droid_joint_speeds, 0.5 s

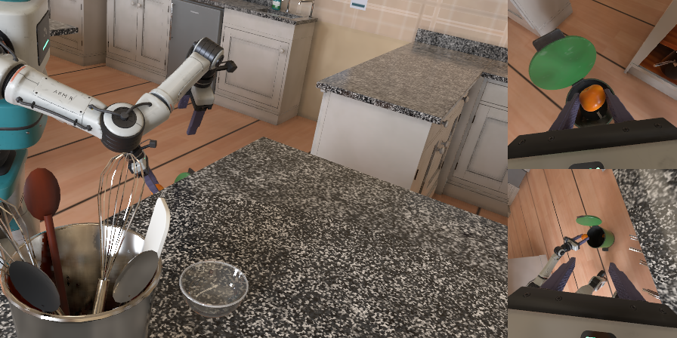R joints 69 19 -50 80 -94 94 40, 514 -5 1024, -7 52 -85, 22 -83 -52, 82. L joints 3 22 -9 64 -150 35 -7, 482 363 565, 52 -3 -86, -3 -100 2, 60. Torso joints 391. Camera 323 -1287 1527, 27 85 -44, 96 -24 14

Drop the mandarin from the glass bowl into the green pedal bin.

[0.00, 0.00, 0.00, 0.00, 0.00, 0.00, 0.00, 0.36, 0.24, -0.12, -0.07, -0.64, 0.05, -0.35, -0.12, 0.36, 0.000]
